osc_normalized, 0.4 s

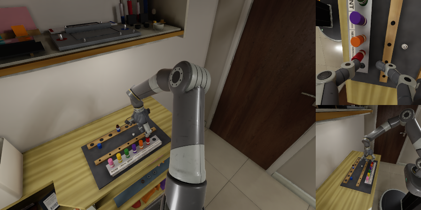R 550 -146 116, -18 -2 -98, 98 7 -18, 35, tips 0 -31 175, 30 124 157, 0 28 178, -30 124 157. Base. Camera 7 110 842, 64 -42 -64, -56 -83 0

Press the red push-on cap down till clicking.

[0.004, 0.001, 0.182, 0.003, 0.002, 0.000, 0.55, 0.000, 0.002, 0.007, 0.000, 0.000, 0.000, 0.000, 0.000, 0.000, 0.000, 0.000, 0.000, 0.000, 0.000, 0.000]
